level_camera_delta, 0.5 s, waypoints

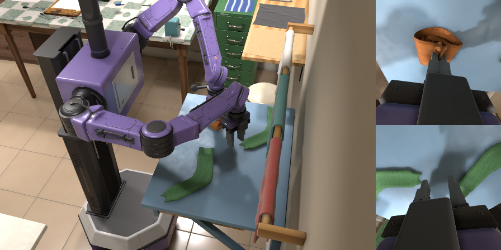R 148 984 929, 4 100 -6, -80 0 -60, 40. L 82 1038 1133, 0 100 0, -40 0 -91, 5. Base. Camera 1865, -2 70 72, 100 3 0

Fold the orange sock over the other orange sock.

R500500500 L498508494499502499495 B500500500
